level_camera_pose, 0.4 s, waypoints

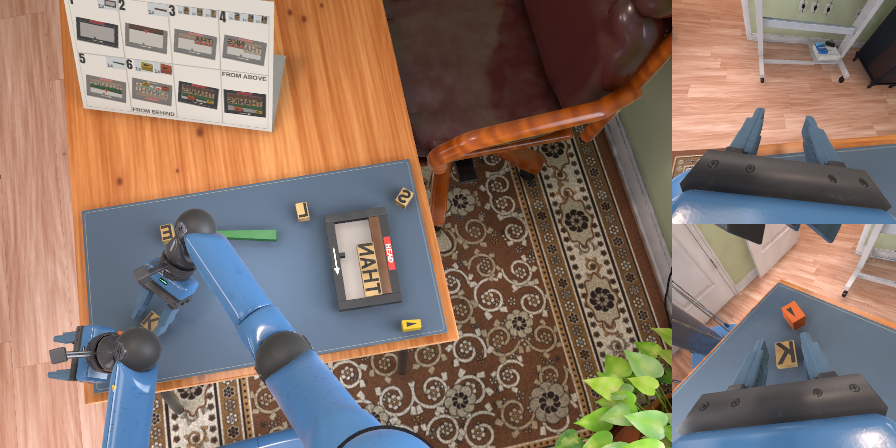R -357 1423 280, -47 61 -63, -80 0 60, 46. L -498 1360 198, -79 62 4, 4 0 100, 54. Base. Camera 2211, 0 95 32, 100 0 0
R411856320453561437420500560046 L376840300421562504504500600054 B500500500

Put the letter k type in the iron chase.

R411856320453562437420500560023
